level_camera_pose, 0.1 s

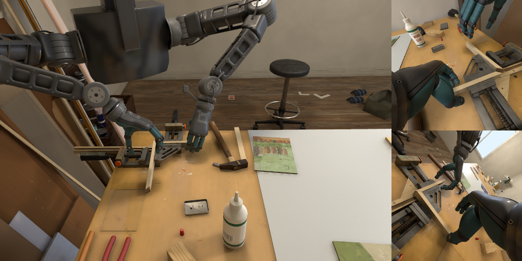R -182 512 649, 6 97 -25, 98 -1 20, 65, tips 15 7 124, 21 87 125, 4 87 125, -12 87 122. L -47 586 777, -35 93 14, 2 -15 99, 37, tips 15 -22 124, 22 -74 125, 4 -74 125, -13 -72 122. Camera 1520, -2 56 82, 100 4 0
R455628412506597475598499520065t500500500i500500500m500500500r500500500 L488647444465593514502485599037t500500500i500500500m500500500r500500500

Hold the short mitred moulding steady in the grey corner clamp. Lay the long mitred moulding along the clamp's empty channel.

R451622413505597475598500520065 L488645444466593514502485599056t500510500i499492500m500492500r500489500
